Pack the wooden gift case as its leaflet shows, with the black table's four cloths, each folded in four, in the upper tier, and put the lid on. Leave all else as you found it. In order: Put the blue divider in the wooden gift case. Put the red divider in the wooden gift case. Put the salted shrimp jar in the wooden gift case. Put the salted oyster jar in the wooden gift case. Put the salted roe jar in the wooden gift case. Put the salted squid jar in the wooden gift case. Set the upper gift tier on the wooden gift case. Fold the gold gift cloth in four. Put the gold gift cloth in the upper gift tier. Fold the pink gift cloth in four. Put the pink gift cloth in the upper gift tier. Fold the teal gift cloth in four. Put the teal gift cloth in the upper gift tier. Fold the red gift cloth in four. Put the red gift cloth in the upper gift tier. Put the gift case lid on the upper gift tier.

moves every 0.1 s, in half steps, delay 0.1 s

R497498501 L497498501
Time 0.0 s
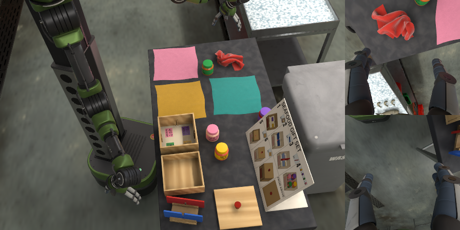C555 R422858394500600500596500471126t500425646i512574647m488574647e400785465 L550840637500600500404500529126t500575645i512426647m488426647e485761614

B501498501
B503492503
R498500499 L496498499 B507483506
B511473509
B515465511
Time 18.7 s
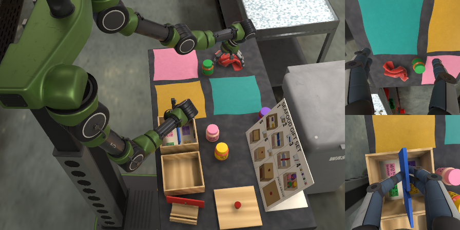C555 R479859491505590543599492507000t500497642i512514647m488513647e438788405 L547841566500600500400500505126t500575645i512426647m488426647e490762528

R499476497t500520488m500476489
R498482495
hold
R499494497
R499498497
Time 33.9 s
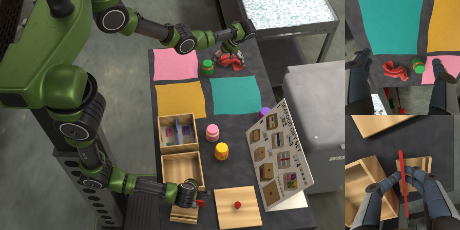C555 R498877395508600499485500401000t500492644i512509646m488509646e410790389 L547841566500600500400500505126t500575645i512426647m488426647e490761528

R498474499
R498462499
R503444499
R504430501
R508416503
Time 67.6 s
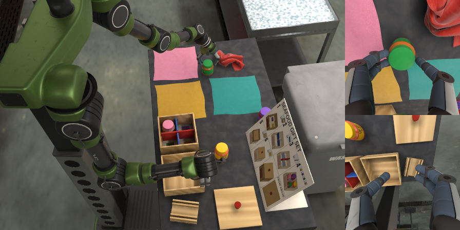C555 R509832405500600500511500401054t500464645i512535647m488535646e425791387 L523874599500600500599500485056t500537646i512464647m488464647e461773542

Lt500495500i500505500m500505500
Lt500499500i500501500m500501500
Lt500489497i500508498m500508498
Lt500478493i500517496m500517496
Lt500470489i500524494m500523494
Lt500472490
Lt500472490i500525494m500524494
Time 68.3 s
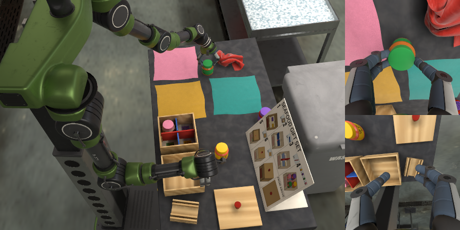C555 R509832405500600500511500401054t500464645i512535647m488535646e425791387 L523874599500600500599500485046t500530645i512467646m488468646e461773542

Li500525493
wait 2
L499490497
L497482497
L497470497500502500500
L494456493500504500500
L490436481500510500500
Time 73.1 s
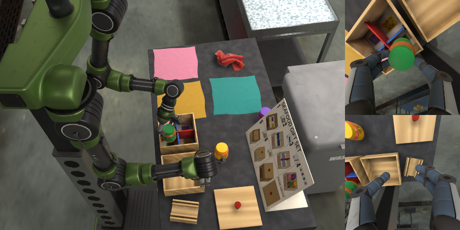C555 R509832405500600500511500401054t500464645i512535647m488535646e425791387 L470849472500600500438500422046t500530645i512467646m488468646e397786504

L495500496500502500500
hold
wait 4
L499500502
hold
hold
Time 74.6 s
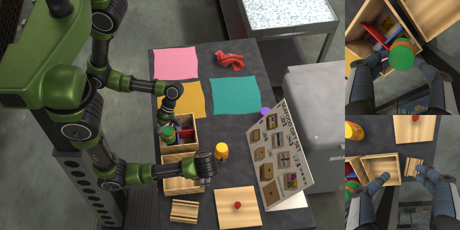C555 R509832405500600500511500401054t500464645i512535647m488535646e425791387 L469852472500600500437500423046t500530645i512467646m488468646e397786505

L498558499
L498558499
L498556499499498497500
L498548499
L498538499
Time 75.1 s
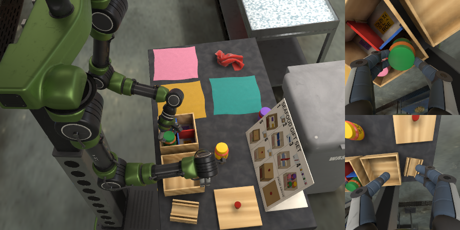C555 R509832405500600500511500401054t500464645i512535647m488535646e425791387 L469865472500600500437500422046t500530645i512467646m488468646e399787504

L500528500
L500520500
L498514499
L498508499
hold
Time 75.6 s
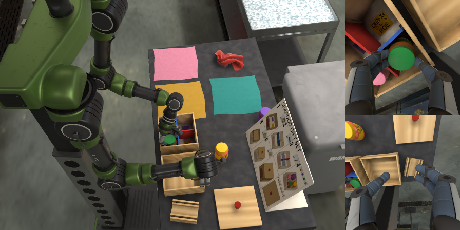C555 R509832405500600500511500401054t500464645i512535647m488535646e425791387 L470871472501600500437500422046t500530645i512467646m488468646e401787504

hold
L497498501
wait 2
L498500499t500486497i500513497m500513497
Lt500499500i500501500m500501500
Lt500501500i500499500m500499500
Lt500502500i500497500m500497500
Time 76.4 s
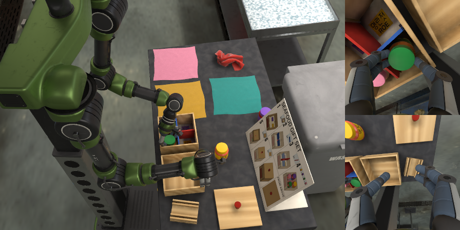C555 R509832405500600500511500401054t500464645i512535647m488535646e425791387 L469872472501600500437500422046t500531645i512467646m488468646e401787504

Lt500502500i500497500m500497500
hold
Li500499500
hold
Lt500502500
hold
hold
Lt500502500
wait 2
L498496499t500502501
L498492499
L498488499
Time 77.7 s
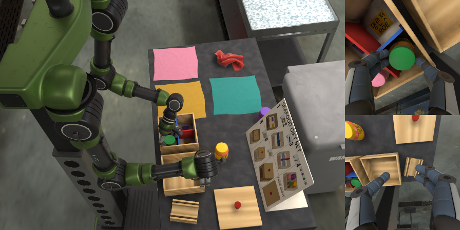C555 R509832405500600500511500401054t500464645i512535647m488535646e425791387 L470872472501600500437500422055t500537645i512464647m488464647e401787504

L498484499t500501500
L497482501t500500499
L497476501t500499500
L497468501
L498462499
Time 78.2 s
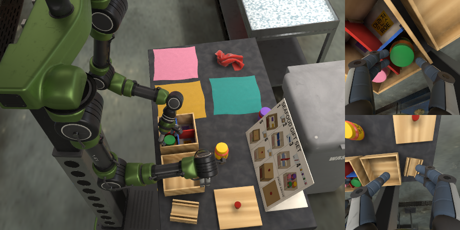C555 R509832405500600500511500401054t500464645i512535647m488535646e425791387 L470868472501600500437500422056t500537646i512464647m488464647e400787504

L498464499
L498472499
L498484499
hold
hold
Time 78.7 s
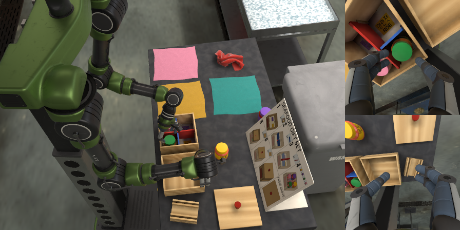C555 R509832405500600500511500401054t500464645i512535647m488535646e425791387 L470862472501600500437500422056t500537646i512464647m488464647e398786504

hold
L509494499500494500500t500508500i500492500m500492500
L522492498500488500500
L544488495500478500500
L561488491500468500500
L572490488500462500500i500499500
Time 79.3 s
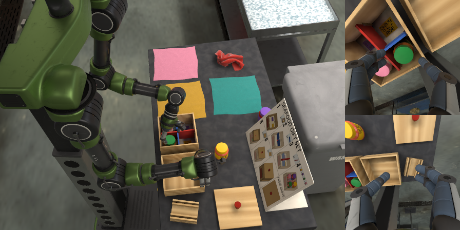C555 R508832405500600500511500401054t500464645i512535647m488535646e425791387 L474861471501600500444500417070t500544646i512457647m488457647e400787503

L580496487500460500500
L580500487500460500500
L579504489500460500500
L579504489500460500500
L580504487500460500500
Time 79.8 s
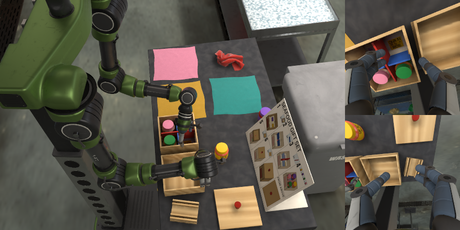C555 R509832405500600500511500401054t500464645i512535647m488535646e425791387 L489860468500600500468500405071t500545646i512456647m488457647e412790500

L580504487501458498500
L580504487501458498500
L580504487501458498500
L580502487500460500500
L580502487498460499500
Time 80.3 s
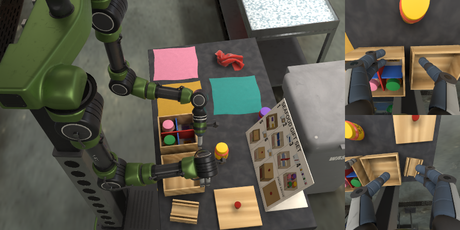C555 R509832405500600500511500401054t500464645i512535647m488535646e425791387 L509862465499600501501501400071t500545646i512456647m488457647e424791498

L581504487499460497500
L579504489501460498500
L577504488501462498500
L565508490501466498500
L552514492501472498500
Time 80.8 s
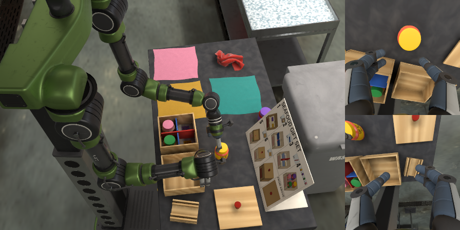C555 R509832405500600500511500401054t500464645i512535647m488535646e425791387 L524863462499600500527501404071t500545646i512456647m488457647e437791496

L534520493500480500500
L523524496498484499500
L513520499
L508516501501492498500
L504508500501496498500
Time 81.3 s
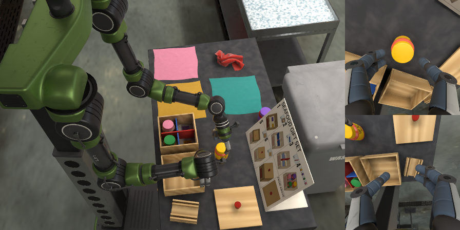C555 R509832405500600500511500401054t500464645i512535647m488535646e425791387 L533867460499600500542500409071t500545646i512456647m488457647e444790494

hold
L498500499
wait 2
L497500501t500498500i500502500m500502500
L497504501t500488498i500509499m500509499
L498508499t500497500i500503500m500503500
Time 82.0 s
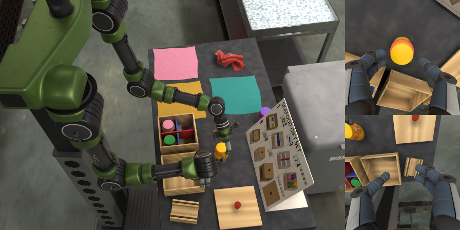C555 R509832405500600500511500401054t500464645i512535647m488535646e425791387 L533868460500600500544500410069t500544646i512457647m488457646e444790494

L498512499t500486498i500512499m500512499
L501516498t500504501i500499501m500498501
L499518497t500504500
L499518497
L498516499t500503500
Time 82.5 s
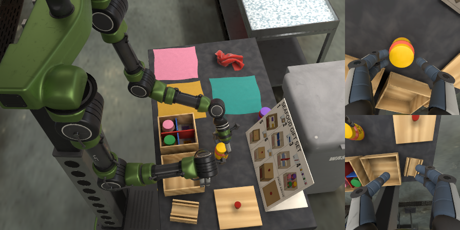C555 R509832405500600500511500401054t500464645i512535647m488535646e425791387 L533872460500600500544500410060t500539645i512462647m488461647e445790494

L498514499
hold
L498504499
hold
hold
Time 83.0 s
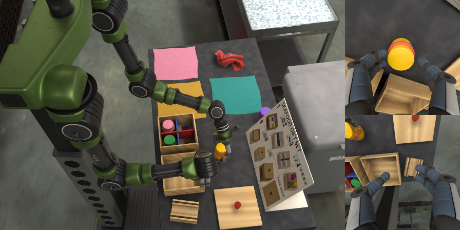C555 R509832405500600500511500401054t500464645i512535647m488535646e425791387 L533874460500600500544500410063t500541645i512461647m488460647e446789493

hold
Lt500496500i500504500m500504500
Lt500495500i500505500m500505500
Lt500495500
Lt500495500i500505500m500505500
Lt500495500i500501499m500506499
Lt500495500
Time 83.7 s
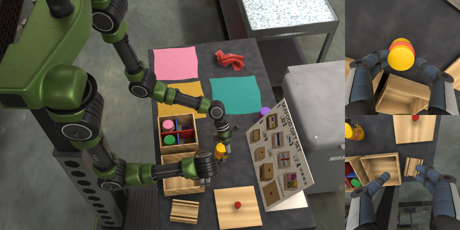C555 R509832405500600500511500401054t500464645i512535647m488535646e425791387 L533874460500600500544500410052t500535646i512465647m488465647e446789493

Lt500495500m500500499
Lt500495499i500505499m500505499
Lt500484496i500514498m500515497
Lt500475491i500523495m500524494
Lt500473489i500524494m500525493
Lt500472489i500524494m500525493
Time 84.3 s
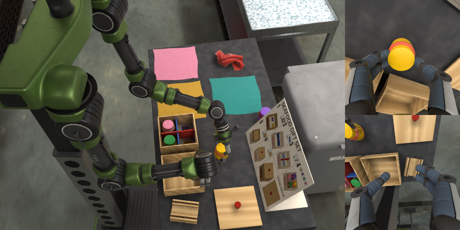C555 R509832405500600500511500401054t500464645i512535647m488535646e425791387 L533874460500600500544500410046t500530645i512467646m488467646e446789493

Lm500526493
Lt500473490
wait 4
L499496502
hold
hold
hold
L498492499
L497484501
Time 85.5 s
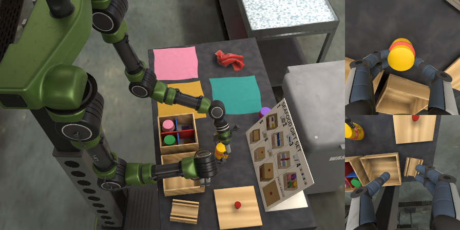C555 R509832405500600500511500401054t500464645i512535647m488535646e425791387 L534874460500600500544500410046t500530644i512467646m488467646e446789493

L496470500
L496456500
L493436502500496500500
L490422503500494500500
L486412503500490500500
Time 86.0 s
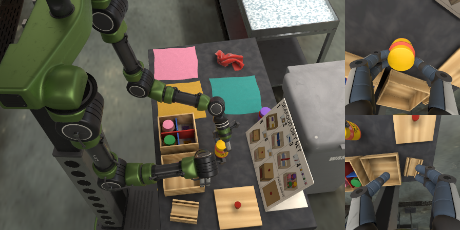C555 R509832405500600500511500401054t500464645i512535647m488535646e425791387 L533866460500600500545500411046t500530644i512467646m488467646e444790494

L479408505500488500500
L469416508500486500500
L455432513500484500500
L435456521500480500500
L418474525500476500500
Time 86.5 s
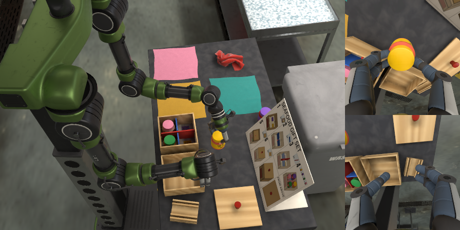C555 R509832405500600500511500401054t500464645i512535647m488535646e425791387 L528850461500600500552500415045t500530644i512467646m488467646e435791496

L406488529500474500500
L403494531500474500500
L402496530500476500500
L403498531500476500500
L411502527500478500500
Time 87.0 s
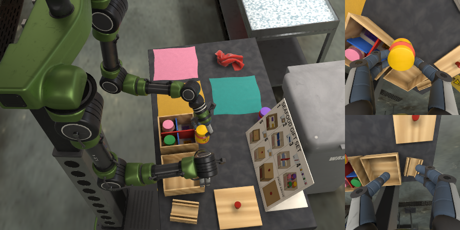C555 R508832405500600500511500401054t500464645i512535647m488535646e425791387 L508847468500600500568499427045t500530644i512467646m488467646e414790501

L421504524500480500500
L437510520500484500500
L452512514500488500500
L467512509
L478508507502496501500
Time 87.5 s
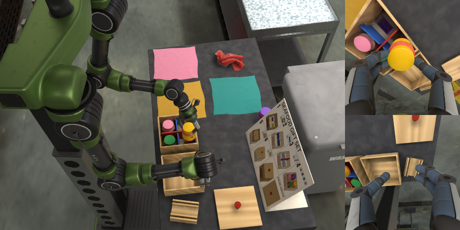C555 R509832405500600500511500401054t500464645i512535647m488535646e425791387 L495849473501600499576499435045t500530644i512467646m488467646e397786505

L489504502
hold
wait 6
L497500501
Lt500474491i500525493
hold
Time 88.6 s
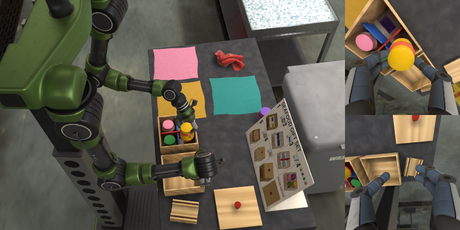C555 R509832405500600500511500401054t500464645i512535647m488535646e425791387 L492850474500600500578500437045t500530644i512467646m488467646e395785506

hold
L498504499
L498512499
L498528499
L498540499
L498552499
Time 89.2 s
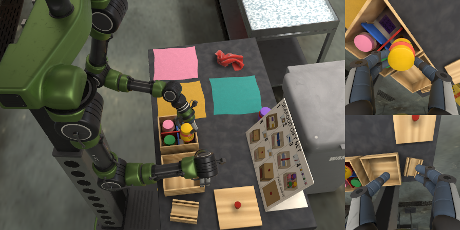C555 R509832405500600500511500401054t500464645i512535647m488535646e425791387 L492852474500600500578500437045t500530644i512467646m488467646e395785505

L498558499
L498558499
L498556499
L498546499
L498538499
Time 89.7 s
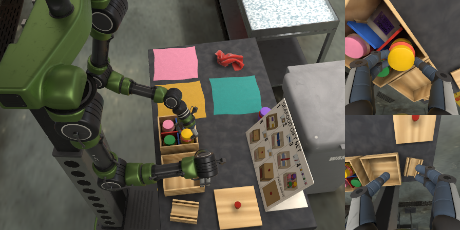C555 R509832405500600500511500401054t500464645i512535647m488535646e425791387 L492865474500600500578500437045t500530644i512467646m488467646e398786505

L498528499
L498520499
L498512499
L498506499
hold
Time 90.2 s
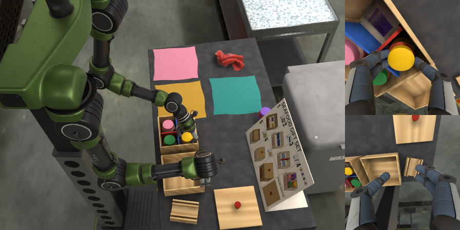C555 R509832405500600500511500401054t500464645i512535647m488535646e425791387 L492871474500600500577500437045t500530644i512467646m488467646e399787505

L497500501500498500500
hold
hold
hold
L498500499t500480494i500519495m500520495
Lt500493499i500507499m500507499
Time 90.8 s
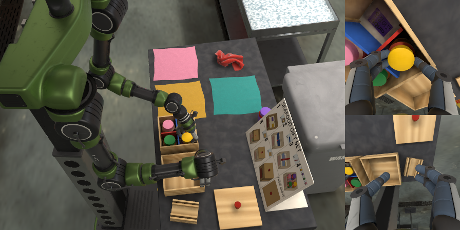C555 R509832405500600500511500401054t500464645i512535647m488535646e425791387 L492872474500600500578500437045t500530644i512467646m488467646e400787505

Lt500501500i500499500m500499500
Lt500502500i500498500m500498500
Lt500502500i500497500m500497500
hold
hold
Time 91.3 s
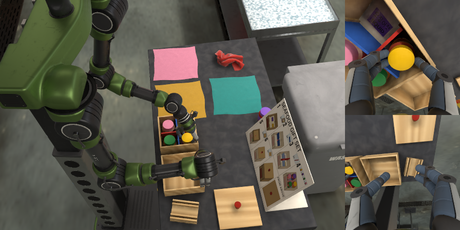C555 R509832405500600500511500401054t500464645i512535647m488535646e425791387 L492872474500600500578500437051t500533645i512464646m488465647e400787505

Lt500502500i500501500
Li500501500
Lt500502500
Lt500502500
Lt500502500
hold
Lt500502500
hold
L498496499
L498492499
L498488499t500502500
L498486499t500501500
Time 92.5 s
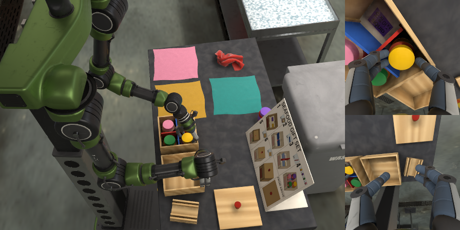C555 R509832405500600500511500401054t500464645i512535647m488535646e425791387 L492872474500600500578500438055t500536645i512464646m488464647e399787505

L498480499
L497476501t500500501
L497468501
L499462502
L498464499
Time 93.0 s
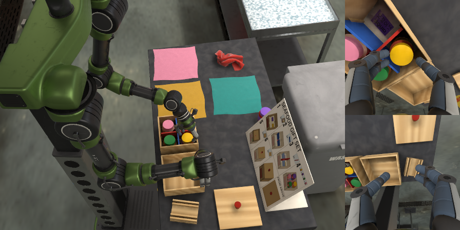C555 R509832405500600500511500401054t500464645i512535647m488535646e425791387 L492867474500600500578500437056t500537646i512464646m488464647e398786505

L498470499
hold
hold
hold
hold
L509486505t500508500i500492500m500492500
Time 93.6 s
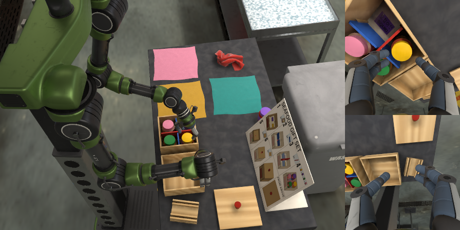C555 R509832405500600500511500401054t500464645i512535647m488535646e425791387 L492862474500600500578500437056t500537646i512464646m488464647e397786505

L519472511500496500500
L537448520498492499500
L551434529500488500500
L564428541500486500500
L572434548500486500500
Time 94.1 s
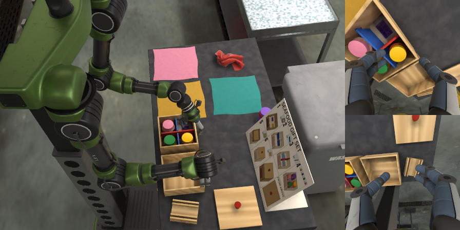C555 R509832405500600500511500401054t500464645i512535647m488535646e425791387 L499854477500600499581500441071t500545646i512457646m488457647e399787503

L578444554500486500500
L583450558500486500500
L584454561502484501500
L584454561502484501500
L584454561502484501500
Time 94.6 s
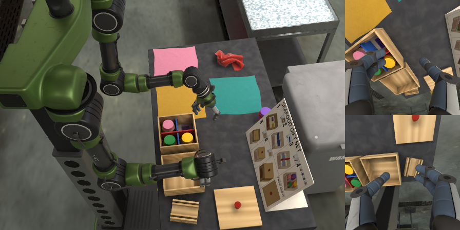C555 R509832405500600500511500401054t500464645i512535647m488535646e425791387 L517842489500600499587500450071t500545646i512457646m488456647e413790497

L584454561501486498500
L583454563501486498500
L583456563500486500500
L584454561502484501500
L581456558502484501500
